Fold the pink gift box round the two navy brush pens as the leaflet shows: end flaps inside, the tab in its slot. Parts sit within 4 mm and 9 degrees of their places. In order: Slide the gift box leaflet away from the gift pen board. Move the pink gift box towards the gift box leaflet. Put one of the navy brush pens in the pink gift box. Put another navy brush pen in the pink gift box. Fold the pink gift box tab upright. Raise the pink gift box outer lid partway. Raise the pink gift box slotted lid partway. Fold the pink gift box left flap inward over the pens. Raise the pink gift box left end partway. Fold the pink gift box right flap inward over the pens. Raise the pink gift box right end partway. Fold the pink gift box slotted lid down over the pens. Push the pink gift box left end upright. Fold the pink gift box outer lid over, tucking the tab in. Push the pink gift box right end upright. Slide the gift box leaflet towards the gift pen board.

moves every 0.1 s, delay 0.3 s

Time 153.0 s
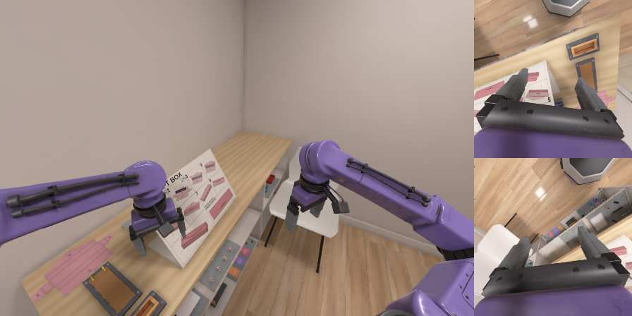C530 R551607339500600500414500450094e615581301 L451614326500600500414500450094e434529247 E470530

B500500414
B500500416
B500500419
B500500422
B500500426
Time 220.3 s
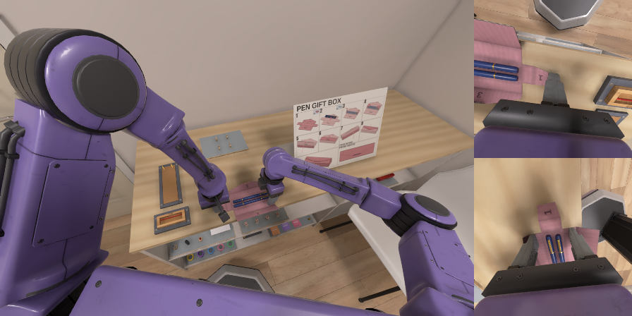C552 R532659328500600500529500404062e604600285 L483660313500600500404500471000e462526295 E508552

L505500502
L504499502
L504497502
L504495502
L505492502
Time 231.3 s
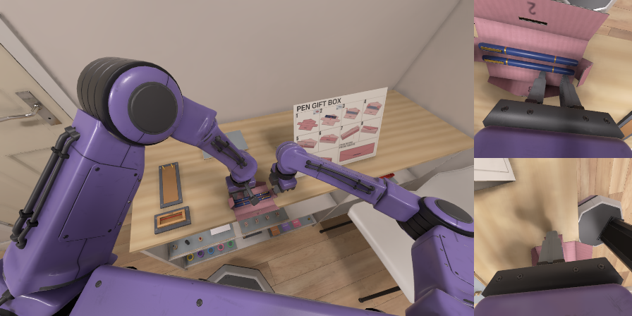C552 R542656331500600500529500404000e610597282 L505659328499600505404500471030e471533298 E508552

R500501502
hold
hold
hold
R500501501
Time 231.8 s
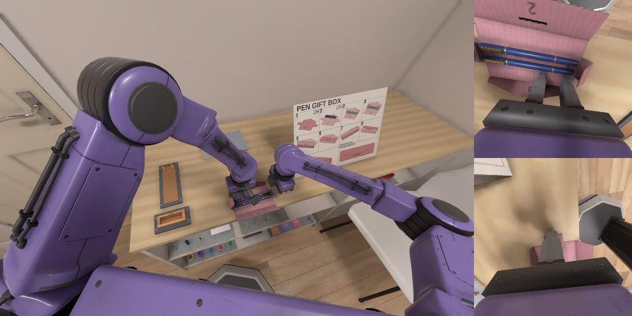C552 R541657330500600500529500404000e609598282 L505659328499600505404500471030e471533298 E508552

hold
R500501502
R500502502
hold
hold
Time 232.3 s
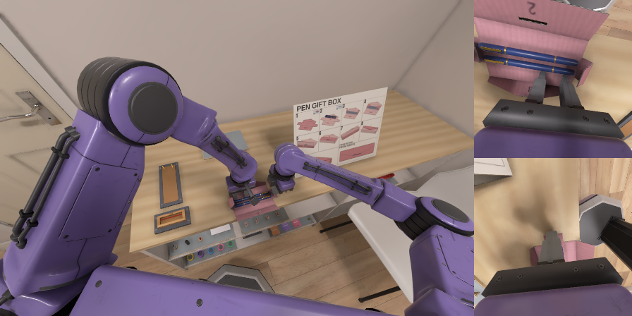C552 R541657330500600500529500404000e609598282 L505659328499600505404500471030e471533298 E508552

hold
hold
R503497503
R506494504
R512494505
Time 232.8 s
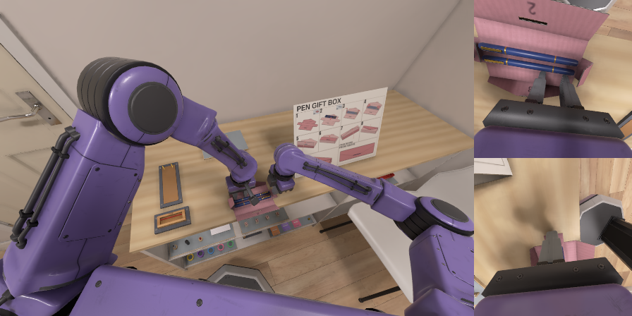C552 R541657331500600500529500404000e609598282 L505659328499600505404500471030e471533298 E508552

R515499505
R513508505
R508515504e501509495
R501515502
R496510500
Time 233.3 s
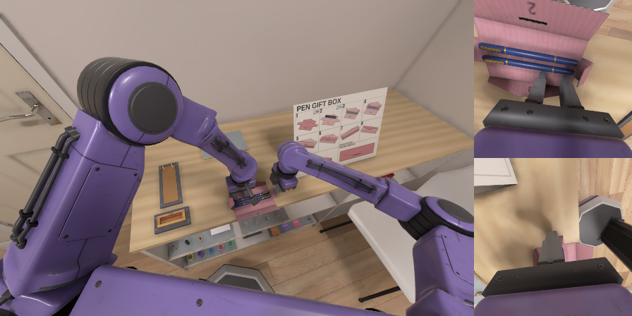C552 R544656332500600500529500404000e611597281 L505659328499600505404500471030e471533298 E508552

R494504499
hold
R497500500
R497499500
R496497500
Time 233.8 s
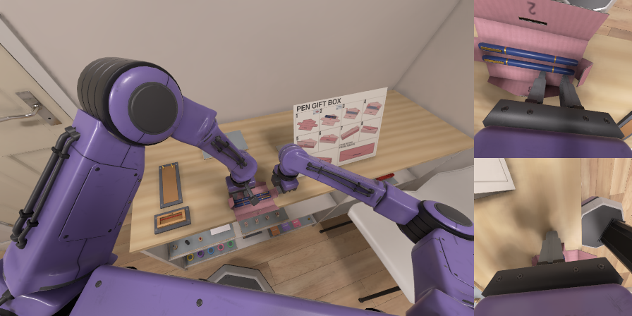C552 R545660332500600500529500404000e610599280 L505659328499600505404500471030e471533298 E508552

R496496500
R495496500
R493497499
R490497499
R488496498
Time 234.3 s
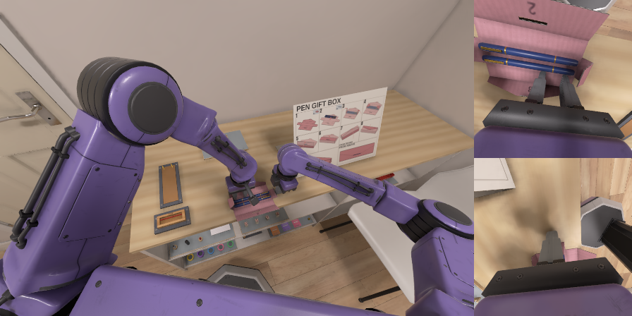C552 R544659332501600501529500404000e610598281 L504659328499600505404500471030e471533298 E508552

R485496497
R486497497 L499510499
R488499498
R490500498 L500510499
hold
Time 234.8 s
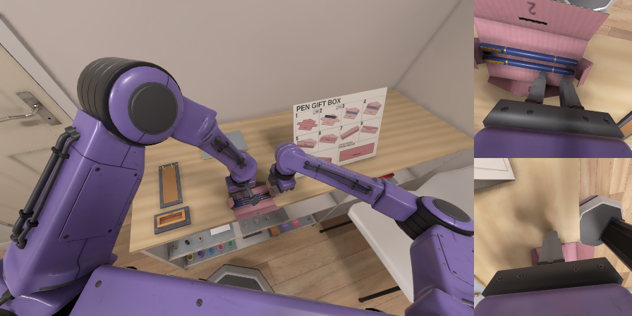C552 R541657331501600501529500404000e609597282 L505659328499600505404500471030e471533298 E508552

hold
R499501501
hold
hold
hold
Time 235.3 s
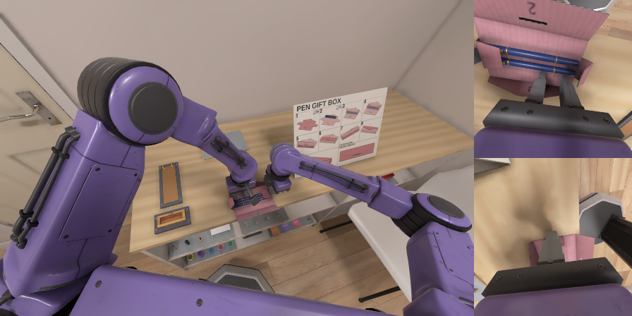C552 R538656330500600500529500404000e608597284 L505659328499600505404500471030e471533298 E508552

hold
R506499503e504502496
R512497505e507501494
R517494506
R519493504
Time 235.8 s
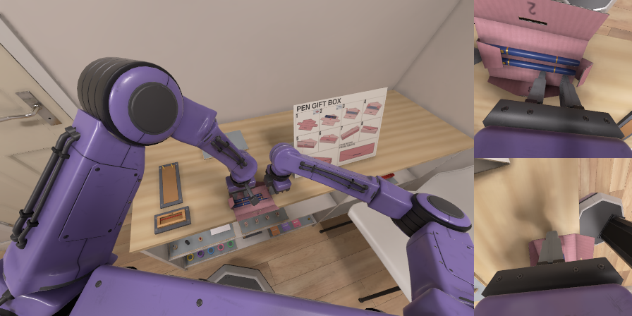C552 R537656330500600500529500404000e607597284 L505659328499600505404500471030e471533298 E508552

R518493489
R516496471e523496479
R512500453e526497474
R508503444e525499472
R496505447e516501481
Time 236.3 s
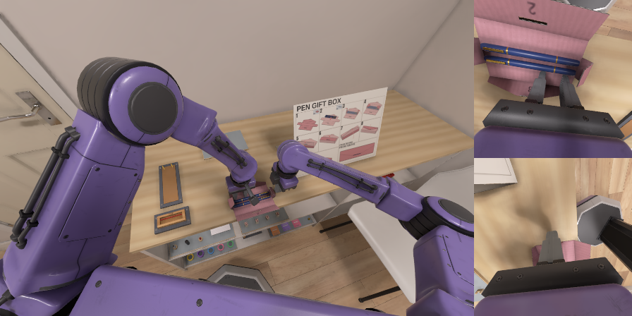C552 R543654330500600500529500404000e611596281 L505659328499600505404500471030e471533298 E508552

R484506456e503504494
R474508471e492507507
R472509484e486509513
R479507493
hold
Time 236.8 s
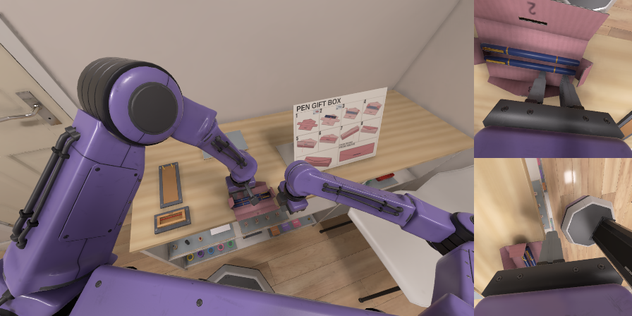C552 R545654310500600501529501404000e619596272 L505659328499600505404500471030e471533298 E508552

hold
hold
hold
R500502505
R499503508
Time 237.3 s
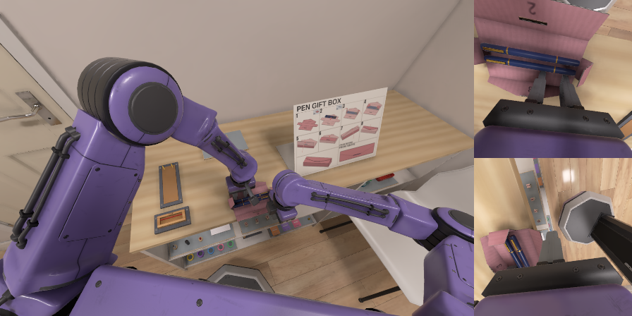C552 R537656305500600500529500404000e615598276 L505659328499600505404500471030e471533298 E508552

R498503512
R496501514
R496499516
R495499518
R495500518
R496499515 L499510499
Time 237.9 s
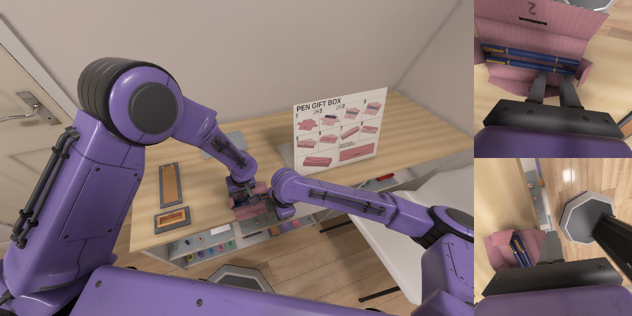C552 R536657308500600500529500404000e614598277 L505659328499600505404500471030e471533298 E508552

R497497512
R498496510 L500510499
R498495510e497500503
R498494510e497500503
R498494511
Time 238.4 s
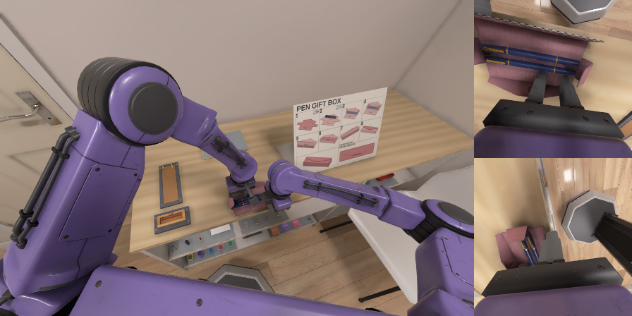C552 R535656314500600500529500404000e611597281 L505659328499600505404500471030e471533298 E508552

R497495512
R497497513
R497498514
R497500513
R497502513
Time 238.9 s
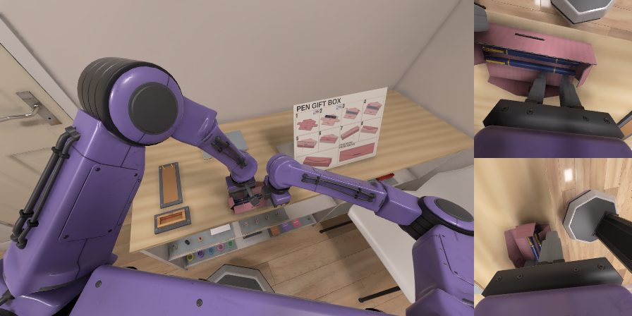C552 R534653317500600500529500404000e610597282 L505659328499600505404500471030e471533298 E508552

R498505511
R498507509
R499508506
R500509503
hold
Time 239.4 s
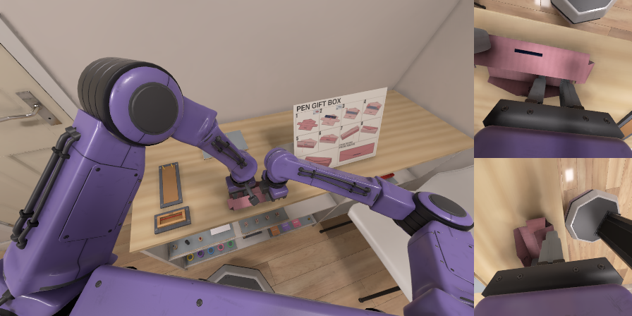C552 R532652322500600500529500404000e607596285 L505659328499600505404500471030e471533298 E508552

hold
hold
hold
hold
hold
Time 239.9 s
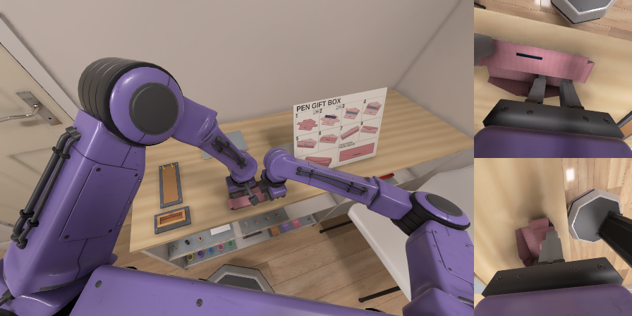C552 R532654323500600501529500404000e607597285 L505659328499600505404500471030e471533299 E508552

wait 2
R500506502
R500506503
R500506504
R500506504
R500506504
hold
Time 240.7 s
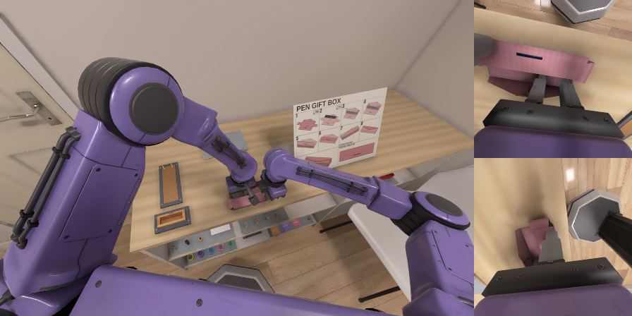C552 R532654323500600500529500404000e607597285 L505659328499600505404500471030e471533299 E508552

hold
hold
hold
hold
hold
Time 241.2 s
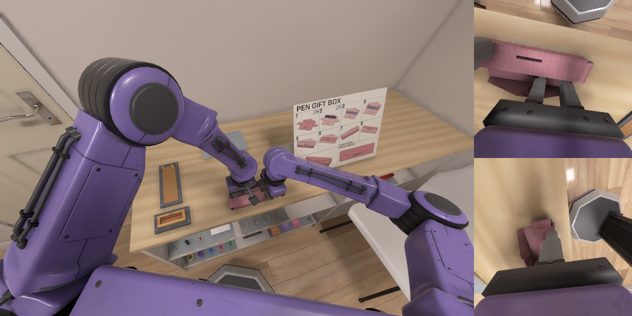C552 R532654324500600500529500404000e606596285 L505659328499600505404500471030e471533299 E508552

hold
L498503501498500500500
L494496501496500499500
L483492499496500499500
R501506501 L470488496497500499500
R501506500500501500500e499506498 L457485491498500499500
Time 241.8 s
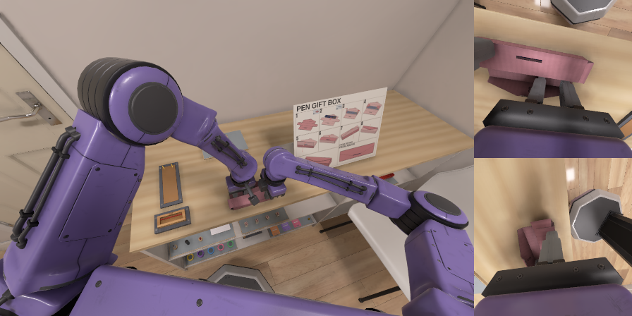C552 R532653324500600500529500404000e606596285 L505659328499600504404500471030e471533298 E508552

L450486487
L455490483499500500500
L467496479
L485502475e498491492
L499507474
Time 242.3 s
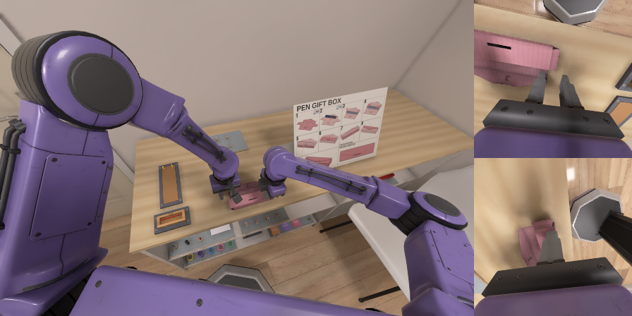C552 R532653324500600501529501404000e606597285 L490654325500600501404501471030e460527298 E508552

L510510480
L515510488
R501508500 L517507497
L516504502
R501509500 L513501503
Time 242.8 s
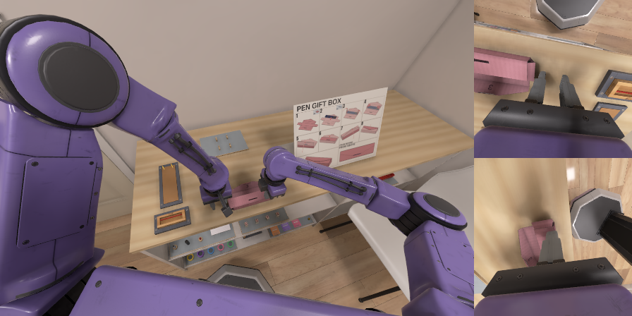C552 R532654324500600501529501404000e606597285 L486655315500600500404500471030e459523294 E508552

L510500503
L506501502
L504501502
hold
R501509499499500500500
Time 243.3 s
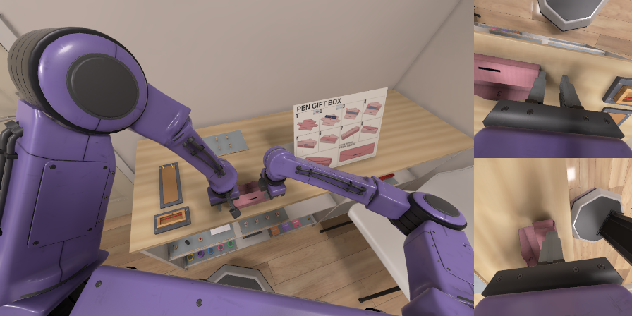C552 R532654324500600501529501404000e606597285 L491657315500600500404500471029e463525295 E508552

hold
hold
L499499502
L495496505
L490492516
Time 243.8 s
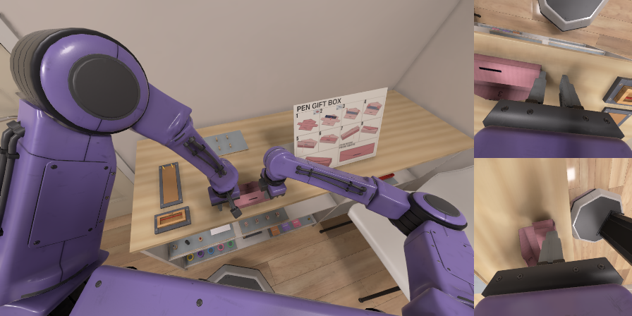C552 R532654324500600501529501404000e606597285 L492657315500600500404500471029e464525295 E508552

L487489529
L490490543
L496494550
L510500551
R500509500 L522506546e502526521
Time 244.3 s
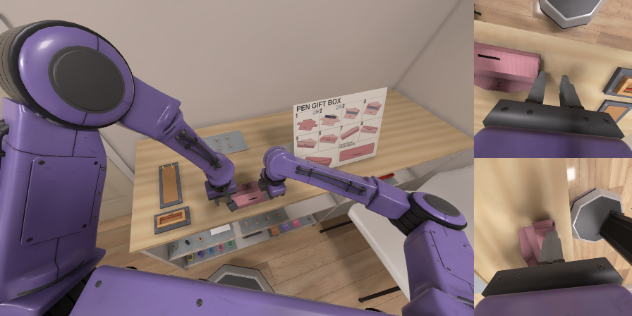C552 R532654324500600501529501404000e606597285 L489654321500600500404500471030e459525296 E508552

L527513533
L525517520
L517516509
L510511502
L505506500
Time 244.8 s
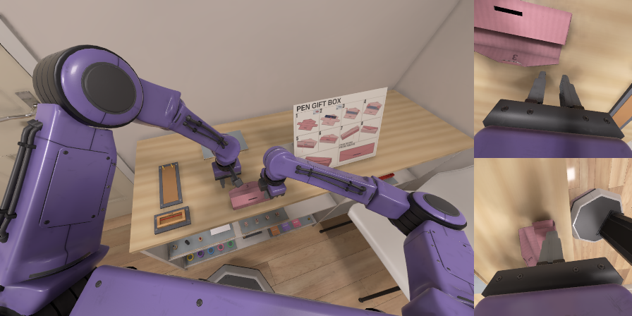C552 R532654324500600501529501404000e606597285 L494655338500600500404500471030e456532304 E508552

hold
R501509499
hold
hold
hold
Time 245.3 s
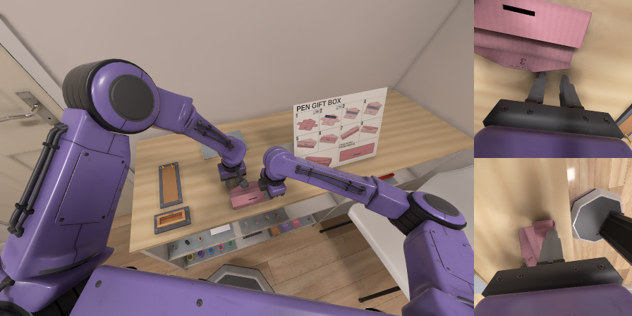C552 R532654324500600501529501404000e606597285 L497658339500600500404500471030e460537306 E508552

hold
L501501502
hold
L501502502
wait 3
L501502497
L502504493
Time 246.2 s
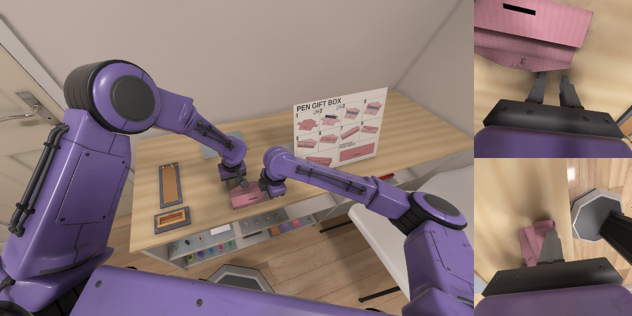C552 R532654324500600501529501404000e606597285 L498659340500600500404500471030e460537306 E508552

L503504490
L504503489
L504501490
L504502490
L503501494
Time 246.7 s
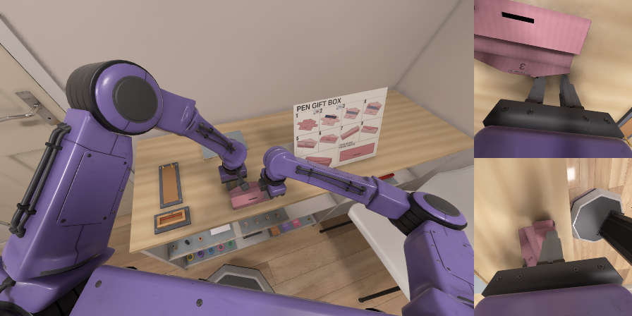C552 R532654324500600501529501404000e606597285 L498659337500600500404500471030e461537305 E508552

L502501496
L501499498
L501497499
L501495499
L501494498
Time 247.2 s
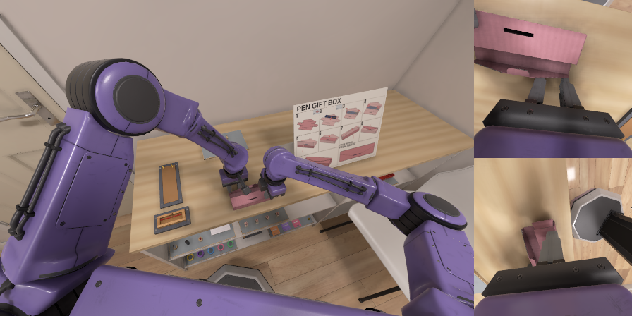C552 R532654324500600501529501404000e606597285 L499659334500600500404500471030e463536304 E508552

L501494498
L502494497
L502494497
L502493496
L503493494
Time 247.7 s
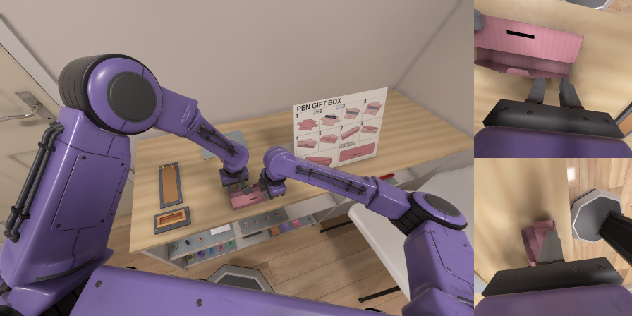C552 R532654324500600501529501404000e606597285 L499657333500600501404500471030e462534303 E508552

L503493492
L503493492
L503494491
L503496491
L503498491
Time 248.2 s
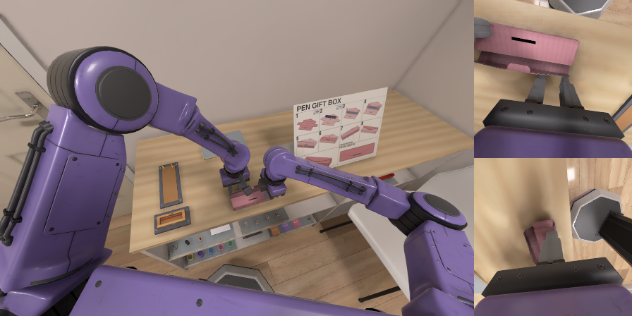C552 R532654324500600501529501404000e606597285 L500654331500600501404500471030e462531301 E508552

L503499493
L503500493
hold
hold
L501500500
